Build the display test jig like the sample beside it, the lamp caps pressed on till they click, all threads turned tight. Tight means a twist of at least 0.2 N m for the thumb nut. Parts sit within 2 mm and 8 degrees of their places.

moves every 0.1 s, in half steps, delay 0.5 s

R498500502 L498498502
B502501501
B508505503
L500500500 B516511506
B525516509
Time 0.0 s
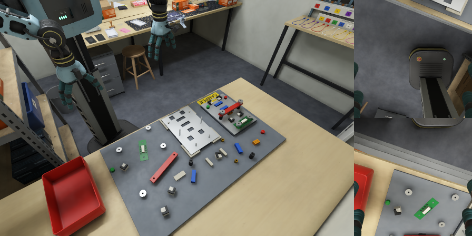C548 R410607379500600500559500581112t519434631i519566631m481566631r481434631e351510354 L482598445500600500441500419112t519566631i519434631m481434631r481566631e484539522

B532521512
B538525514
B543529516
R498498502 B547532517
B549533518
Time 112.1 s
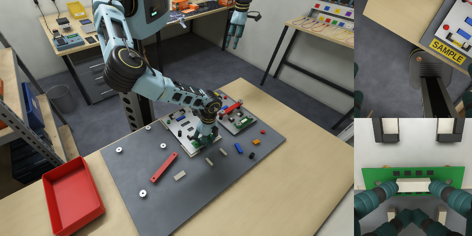C548 R530660361505600494582499557030t518478630i519524630m481504630r481493630e464564352 L571599470500600500457500410112t519566631i519434631m481434631r481566631e558539545

R500500500
hold
R499500504
R500502512500502500500
R500504514
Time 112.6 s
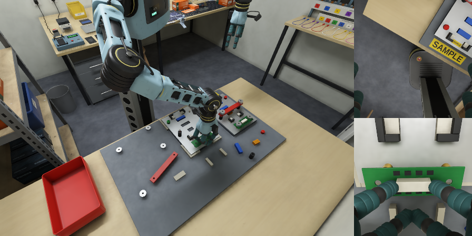C548 R530658361506600493582499557030t518478630i519524630m481504630r481493630e463563351 L571598470500600500457500410112t519566631i519434631m481434631r481566631e558539546

hold
R501502506
hold
hold
hold
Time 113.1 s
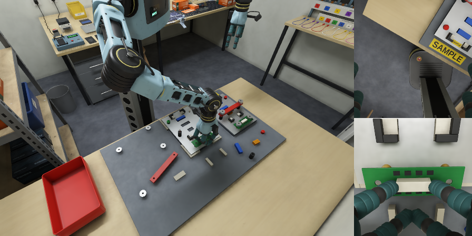C548 R530658362506600494582499557030t518478630i519524630m481504630r481493630e463563352 L571598470500600500457500410112t519566631i519434631m481434631r481566631e558539546

R496500503500500502500
hold
R498504502
R498506502
R498510502
R498510502
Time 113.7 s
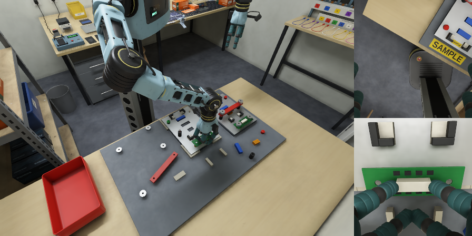C548 R530659363505600494583499556030t518478630i519524630m481504630r481493630e464563352 L571598470500600500457500410112t519566631i519434631m481434631r481566631e558539546

R498510500
R498510500
R498510502
hold
R498504502
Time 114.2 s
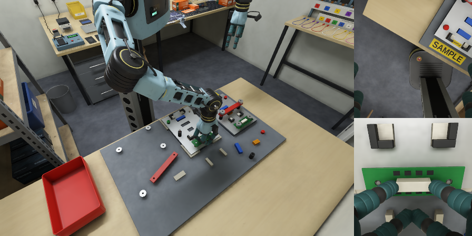C548 R530660363504600494583500556030t518478630i519524630m481504630r481493630e464564352 L571598470500600500457500410112t519566631i519434631m481434631r481566631e558539546

hold
hold
hold
hold
R498500500
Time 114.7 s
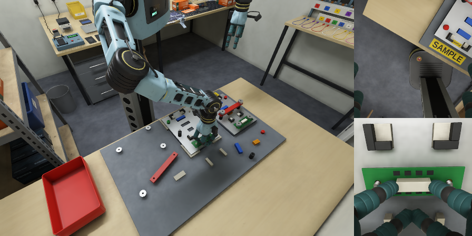C548 R530662363505600494583500556030t518478630i519524630m481504630r481493630e465565353 L571598470500600500457500410112t519566631i519434631m481434631r481566631e558539546

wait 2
Rt500506499i500490498m500491496r500509496
R498498500t500499500i500499500m500501500r500501500
Rt500498500i500502500m500502500r500498500
Rt500496500i500504500m500504500r500496500
Rt500491500i500509500m500514500r500485500
Rt500490500i500511500m500521500r500481500
Rt500493500i500508500
Rt500495501m500513500
R496488501t500494501i500506501r500495500
R492468501t500493501i500507501e493480491
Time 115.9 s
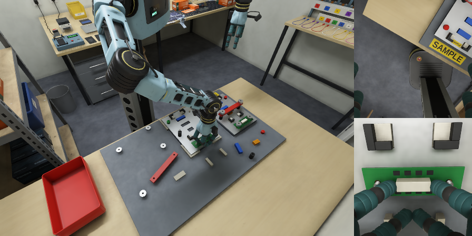C548 R530662363504600494583500556035t518475630i519526631m481507631r481491631e465565353 L571598470500600500457500410112t519566631i519434631m481434631r481566631e558539546

R473450510500494500500t500504501i500497501m500498500r500502500
R441436523500486500500t500505500i500495500
R403444540500478500500t500505500i500495500r500502500
R369462553500470500500t500504500i500495500m500499500
R348482562500464500500t500503499i500496499m500497499r500503499
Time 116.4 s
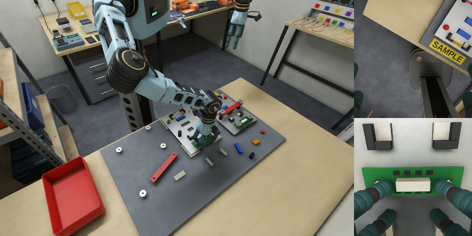C548 R530662363505600494583500556045t518470631i519531630m481527631r481473631e465565353 L571598470500600500457500410112t519566631i519434631m481434631r481566631e558539546

R339494568500462500500t500508498i500489497m500489497r500511497
R337498570502462502500t500503499i500496499m500496499r500503499
R337498570502460502500t500506499i500491498m500491498r500509498
R341508568500462502500t500497502i500503502m500506502r500494502
R350522564500464502500t500497501
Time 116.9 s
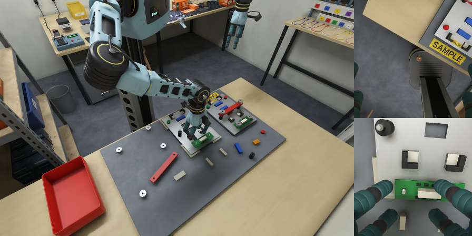C548 R517652368506600494576500565042t518472631i519530631m481526631r481474631e451558348 L571598470500600500457500410112t519566631i519434631m481434631r481566631e558539546

R381540553500472500500
R420552535502482500500
R459550521502490502500i500501500
R481532509
hold
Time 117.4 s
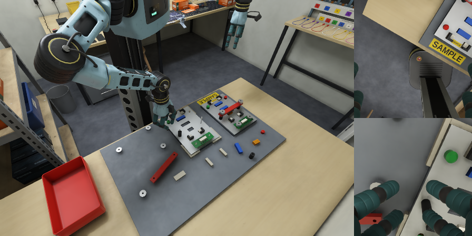C548 R483651381507600495555500584027t518478630i519521629m481518629r481481629e426553349 L571598470500600500457500410112t519566631i519434631m481434631r481566631e558539546

hold
R498500502
hold
R500502502
R500512500498500498500
